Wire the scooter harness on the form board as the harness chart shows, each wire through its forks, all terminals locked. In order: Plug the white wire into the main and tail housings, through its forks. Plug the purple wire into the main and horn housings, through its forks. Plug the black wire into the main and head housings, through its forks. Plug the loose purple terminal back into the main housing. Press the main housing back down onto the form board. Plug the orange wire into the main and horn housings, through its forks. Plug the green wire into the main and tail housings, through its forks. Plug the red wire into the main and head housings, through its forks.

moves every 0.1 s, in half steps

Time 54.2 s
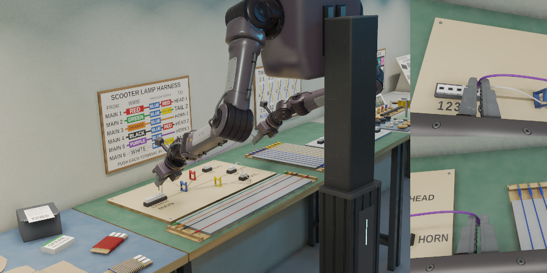C514 R546637778448570548568500574004e647567706 L450645677452570553568491573004e514570574

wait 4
L499500498
hold
hold
hold
L502506499
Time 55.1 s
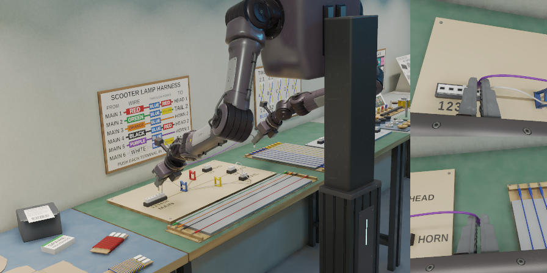C514 R546637778448570548568499574004e647567706 L450645677452570553568491573004e514570574

L502514499
L502514499
L502514499
L504516498497500504500
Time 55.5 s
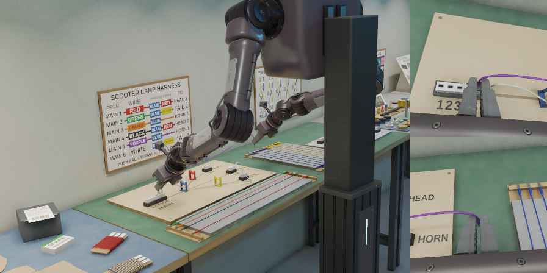C514 R546637778448570548568499574004e647567706 L450649677452570553568492573004e514570575

L504516500493500508500
L505524497490500507500
L505530497492500506500
L504526496
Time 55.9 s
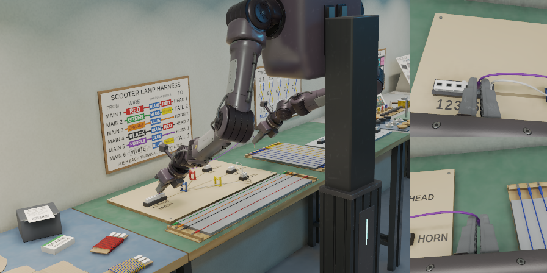C514 R546637778448570548568499574004e647567706 L451652677447569549568499573004e515572578

L504518496
L503504496
L499496498499500494500
L499494498
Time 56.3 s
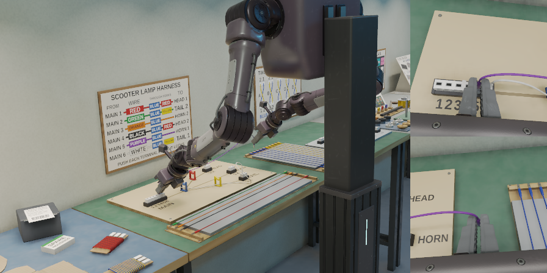C514 R546638778448570548568499574004e647567706 L450652677449571549568498573004e515572578

R503496496500502500500
hold
hold
L502496499499500503500
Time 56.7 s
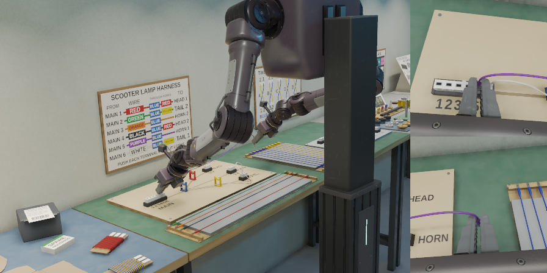C514 R546637778448571549568499573004e647567706 L450651677449571549568498573004e515572578

L502498499497500504510
L501498497499500503505
hold
hold
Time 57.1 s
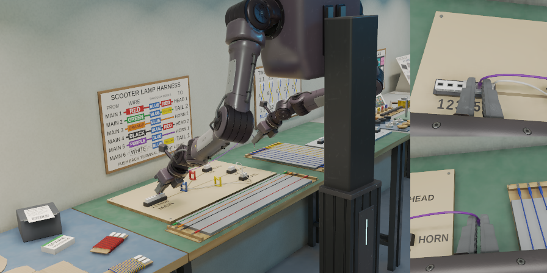C514 R546637777448570549568499573004e647567706 L450651677448571548568500573009e515572578

L502500499
hold
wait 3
L512488492
L521474485497500499500
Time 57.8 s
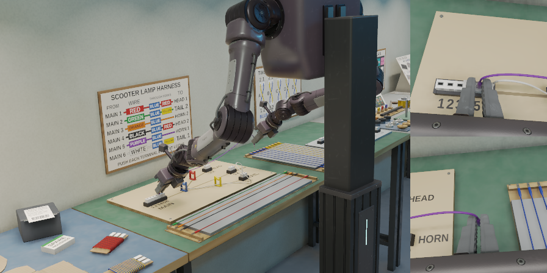C514 R546637778448571549568499573004e647567706 L451651676448571548568500573009e515571577

R502498499 L534458492491500491500
L544450507485500483500
R503500501 L545452527479500477500
R504504503 L542462544475500472491
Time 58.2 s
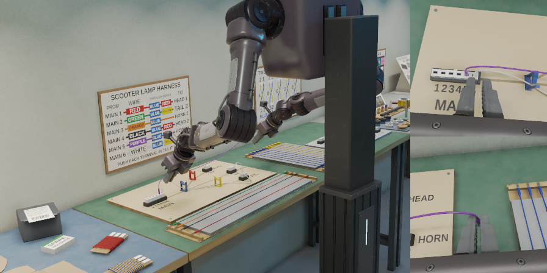C514 R546637778448570549568499573004e647567706 L460641678457581540568500573009e516571576

R505512506 L539478565475500472500
R508518507 L535494579476500474500
R505518502 L527518567481500480500
R500514496 L517536543490500489500
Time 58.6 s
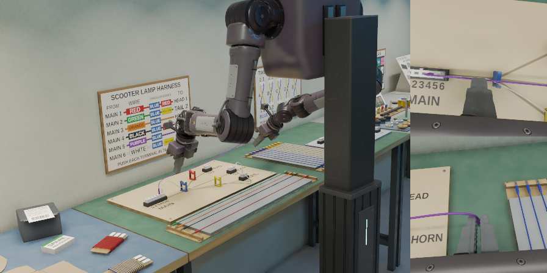C514 R547641779448571548568500573004e646568706 L467640693473593525568500573000e516577596

R494508487 L508548516496500496500
R490506485500500500500 L503550501
R490506485 L502548495
R490506485 L504542494
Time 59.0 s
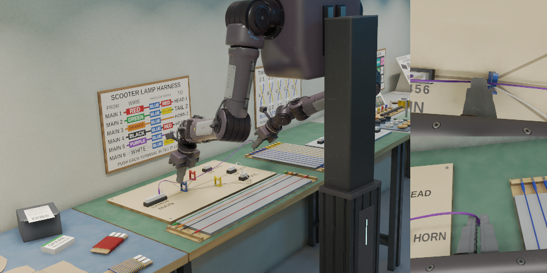C514 R545643777448571548568500573004e644569705 L468651695475594523568500573000e515578601

R489504487 L508528494
R490500489 L512514492
R489496487 L509512491
R490496485 L502514495
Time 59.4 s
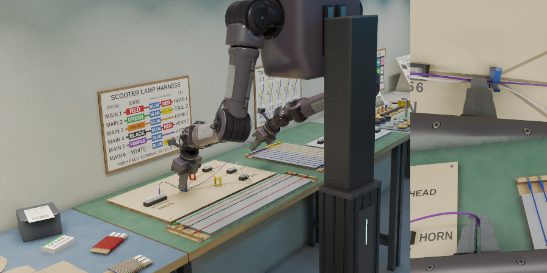C514 R543644774448571548568500573004e643570705 L470656694475594523568500573000e515578600

R497492486 L494514501
R505488487499500498500 L491508509
R517482485496500496500 L488502512
R527482478496500496500 L487500511
